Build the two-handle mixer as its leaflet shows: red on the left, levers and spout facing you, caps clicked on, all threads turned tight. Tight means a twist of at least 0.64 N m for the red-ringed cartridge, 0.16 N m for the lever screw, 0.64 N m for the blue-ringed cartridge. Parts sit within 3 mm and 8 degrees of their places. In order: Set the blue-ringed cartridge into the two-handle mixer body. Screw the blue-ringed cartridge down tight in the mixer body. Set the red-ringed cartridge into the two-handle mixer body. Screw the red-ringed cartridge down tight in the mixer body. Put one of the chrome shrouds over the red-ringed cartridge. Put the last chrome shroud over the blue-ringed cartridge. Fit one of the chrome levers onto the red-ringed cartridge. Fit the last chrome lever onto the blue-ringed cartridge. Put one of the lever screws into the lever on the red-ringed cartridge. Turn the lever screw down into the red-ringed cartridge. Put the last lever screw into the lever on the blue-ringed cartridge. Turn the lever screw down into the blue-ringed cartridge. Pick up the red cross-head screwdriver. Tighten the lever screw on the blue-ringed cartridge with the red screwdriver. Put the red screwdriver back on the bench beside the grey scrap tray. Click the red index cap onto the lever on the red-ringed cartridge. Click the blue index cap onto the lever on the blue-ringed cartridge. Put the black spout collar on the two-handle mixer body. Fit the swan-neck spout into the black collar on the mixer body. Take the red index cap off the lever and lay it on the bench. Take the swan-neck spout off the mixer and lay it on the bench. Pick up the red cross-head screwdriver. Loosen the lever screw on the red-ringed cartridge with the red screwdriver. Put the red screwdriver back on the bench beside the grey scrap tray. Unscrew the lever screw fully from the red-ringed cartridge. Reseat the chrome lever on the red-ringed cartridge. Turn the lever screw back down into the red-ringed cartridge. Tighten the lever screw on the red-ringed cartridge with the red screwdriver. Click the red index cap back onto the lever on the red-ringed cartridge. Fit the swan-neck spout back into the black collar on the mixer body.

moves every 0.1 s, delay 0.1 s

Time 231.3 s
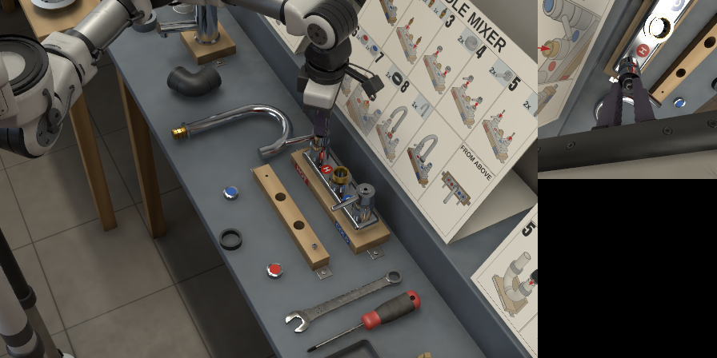C551 R527754481500600500471500404015e453709531

R500500499500452500500
R500500500500440500500
R499500500500438500500
R500500500501437500500e499495500
R500500500501437500500
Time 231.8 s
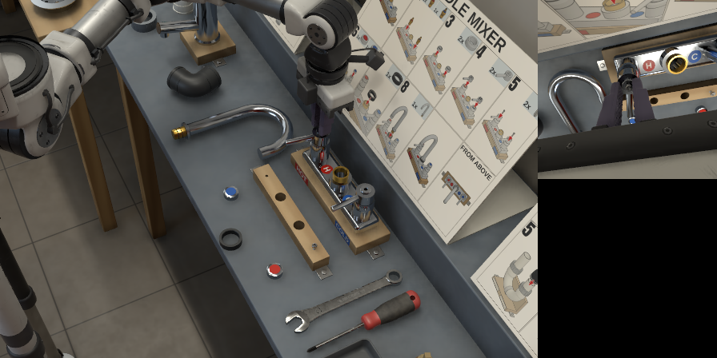C551 R527754481500600500557500418015e452707531

R500500500500438500500
R500500500500438499500
R500500499500438499500
R500500499500438500500e499495500
R500500500500437500500
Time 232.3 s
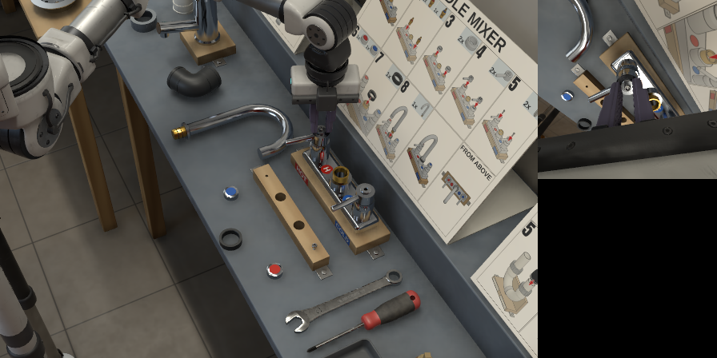C551 R527754481500600500599500515015e451704531

R500500500501437500500
R500500500501438500500
R500500499500438500500
R500500500500438499500
R500500500500437499500e498491499
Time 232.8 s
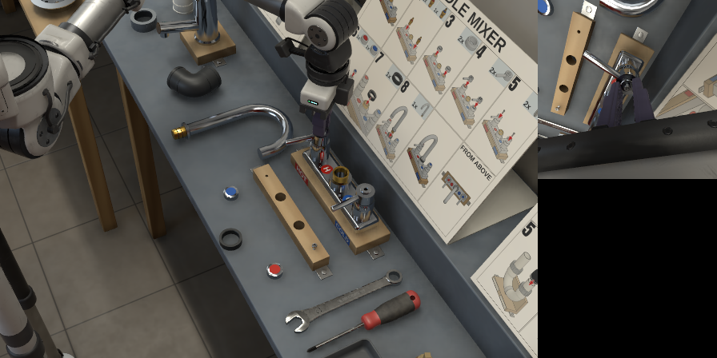C551 R527755481500600500530500596015e451699530

R500499500500437500500
R501500500500438500500
R501500500501438500500
R500500500501438500500
R500500501500438500500e498489497
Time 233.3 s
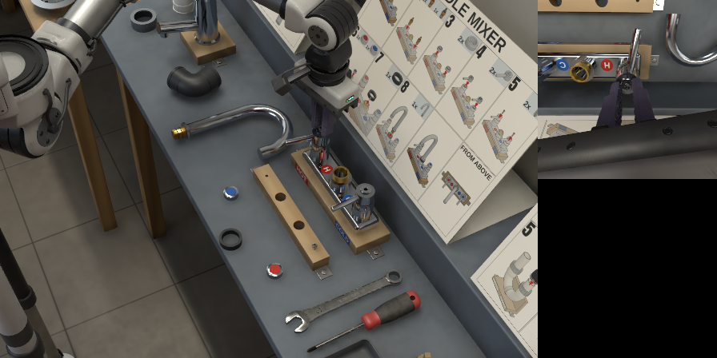C551 R528755481500600500420500560015e450691529

R500500500500442499485
R500500500500462500500
R500499500500485500500
hold
hold
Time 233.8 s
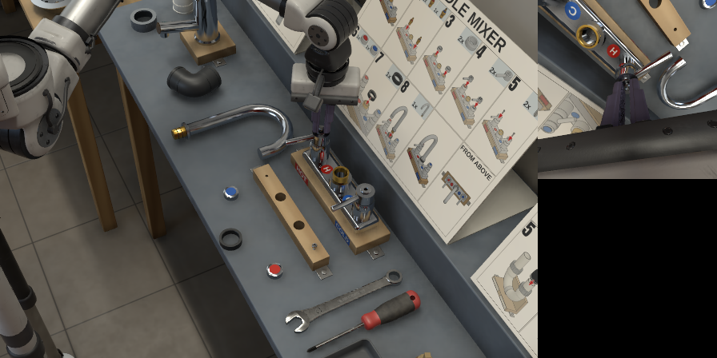C551 R527755481500600500400500508008e450688528

hold
R500500500500525500500
R500500500500550500500
R500500500500561500500
R500500500500562500500
R500500500499562500500
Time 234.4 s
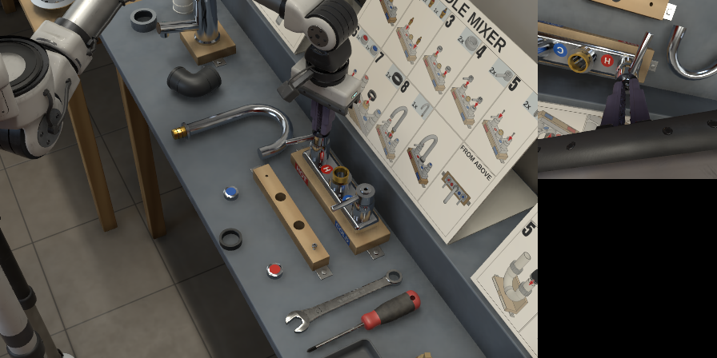C551 R528755481500600500427500568008e450692529

R500500500499562501500
R499500500500562501500
R499500500500563500500
R499500500500563500500
R499500501500562500500
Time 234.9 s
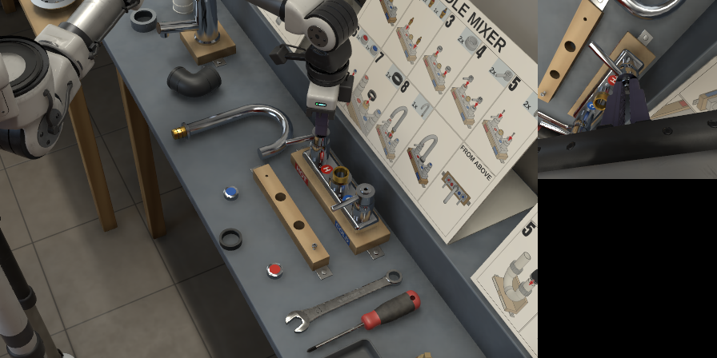C551 R528755481500600500530500595008e451698530

R499500501500562501500
R499500501500562501500
R499500502500562501500
R499500502500562500500
R499500502500562500500
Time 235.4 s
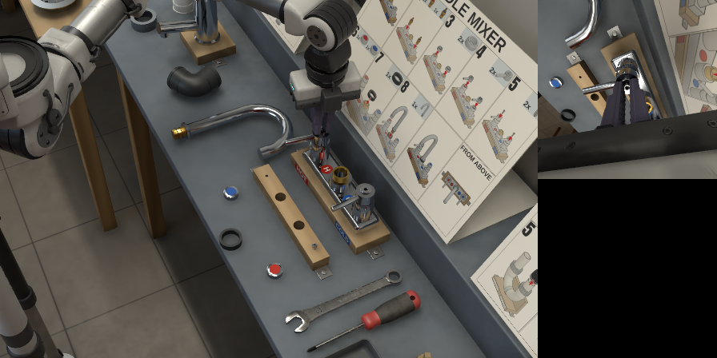C551 R527755480500600500599500515008e452703531

R500500502500563501500
R500500502500563501500
R500500502500562500500
R500500502501562500500
R500500502501562500500
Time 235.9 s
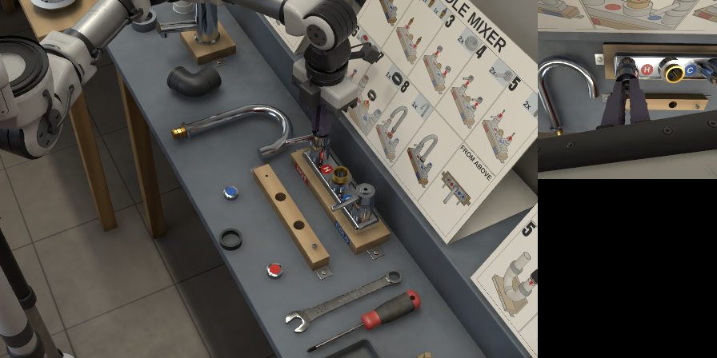C551 R527755481500600499557499418008e452707531

R501500502500562500500
R501500502500558500510
R501500502500537500507
R501500502501515500500
hold
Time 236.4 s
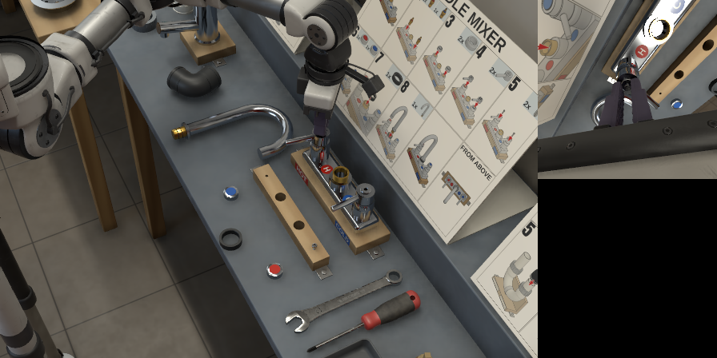C551 R527755481500600499472499404018e453710531

R500500499500496500500
R500500499500475500500
R500500500500452500500e500499500
R499500500501440499500
R499500500501438499500
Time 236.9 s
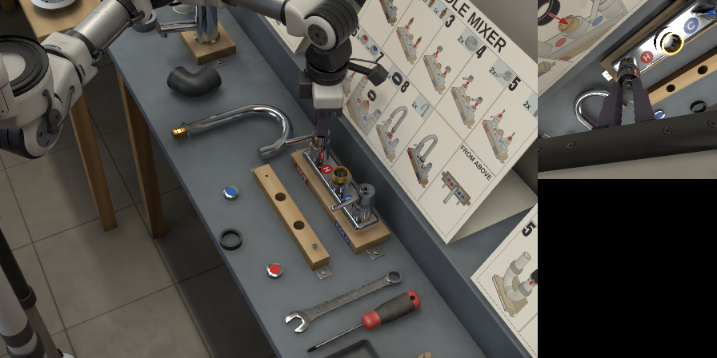C551 R527755481500600500527500404015e452709531

R500500500500438500500
R500499500500437500500
R500500500500437500500
R500500499500438500500e499496500
R500500499500438499500
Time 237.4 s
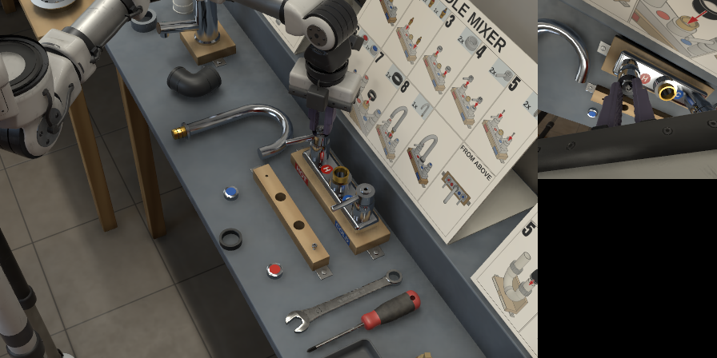C551 R527755481500600500596500471015e452705531

R500500499500438499500
R500500500500438500500
R500500500500437500500
R501500500500437500500e499492499
R500500500500438500500
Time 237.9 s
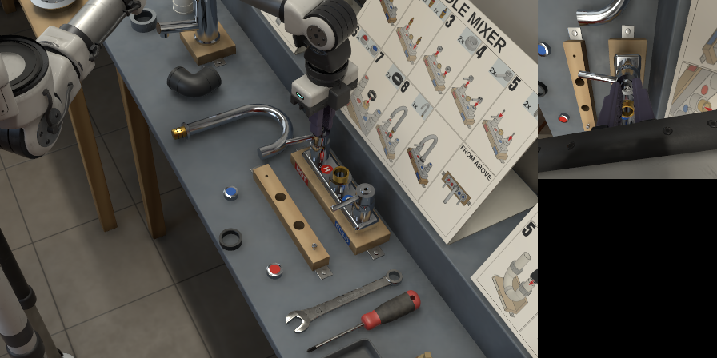C551 R527755481500600500568500574015e451701531

R500500500501438500500
R500500500501438500500
R500499500500438500500e498491499
R501500501500437499500
R500500500500437500500
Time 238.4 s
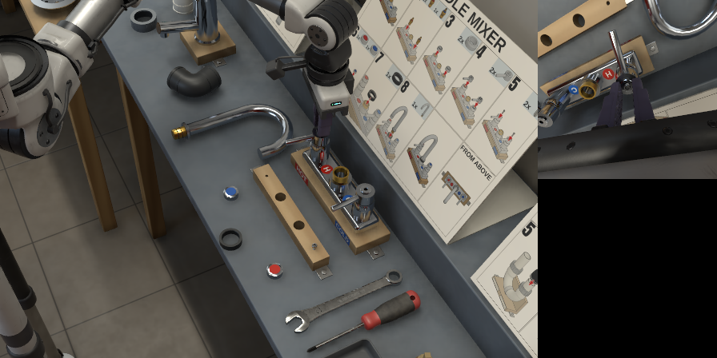C551 R527754481500600500464500593015e451696530

R500500500500438500500
R500500500501438500500
R500500500501442500485e499489497
R500499500500462500500
hold
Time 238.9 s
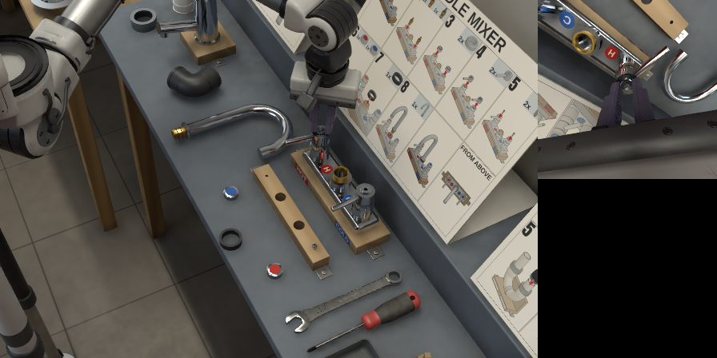C551 R527755481500600500401500514015e450690528

hold
R500501500500500500500
hold
hold
hold
R500501499500525500500
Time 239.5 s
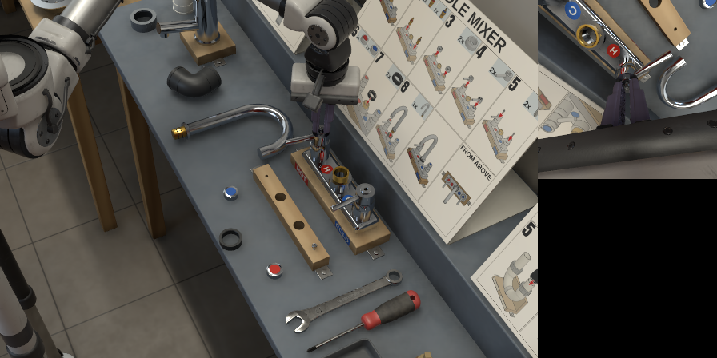C551 R527754481500600500400500508008e450689528

R500501499500550500500
R500501499500562500500
R500501499500563500500
R500501500499563501500
R499501500499563501500
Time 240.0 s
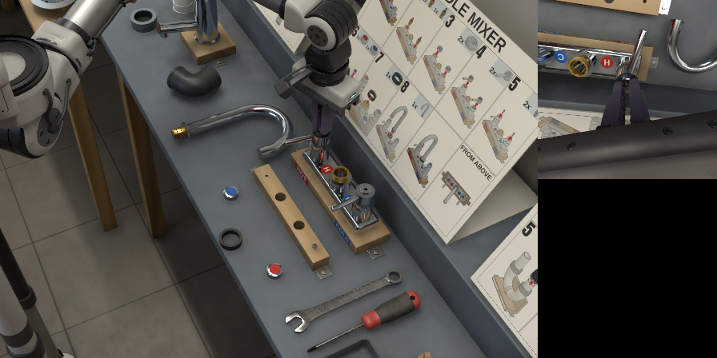C551 R528754481501600500435500576008e450694529

R499501500500563500500
R499501500500562500500
R499501500500562501500
R499501501500563501500
R498501501500563501500
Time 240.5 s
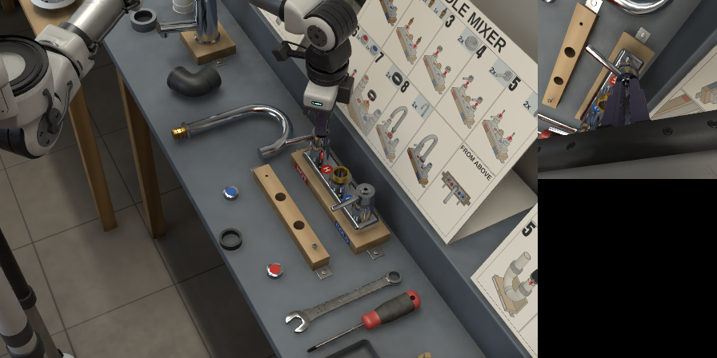C551 R528754481501600500540500592008e451699530

R499501502500562501500
R499501502500562501500
R499501502500562501500
R499501502500562500500
R500501503500562500500
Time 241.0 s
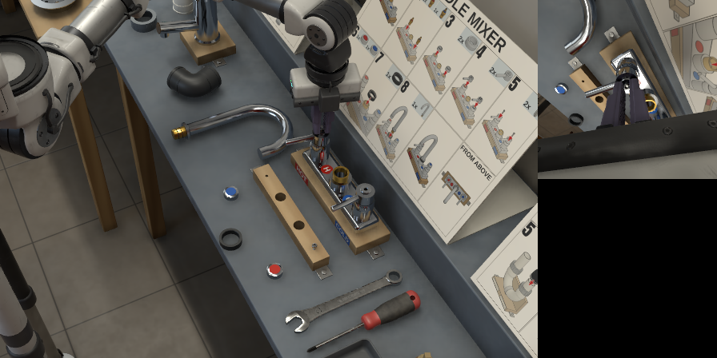C551 R527754480500600499600500504008e452704531

R500501503501562500500
R500501503501562500500
R501501503501563500500
R501501503501563500500
R501501502501562500500
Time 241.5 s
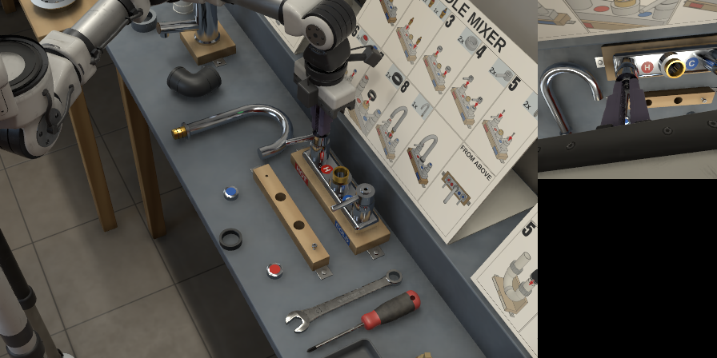C551 R527754480500600499547499412008e452708531

R501501502500558500510
R501501502500537500507
R501501502501515500500
hold
hold
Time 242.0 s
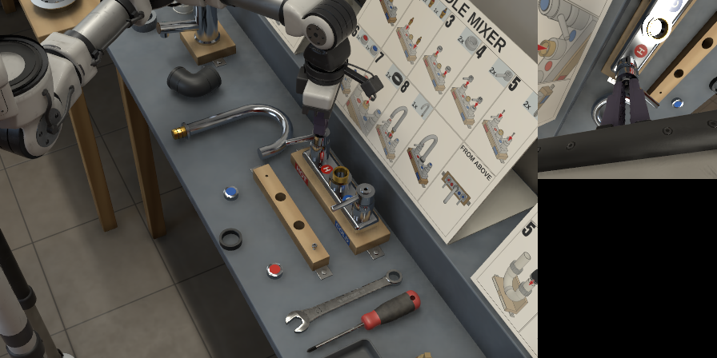C551 R527755481500600500471500404008e452709531

hold
R500500499500495500500e502504499
R500500499500475500500
R500500500500452500500
R500499501500440499500
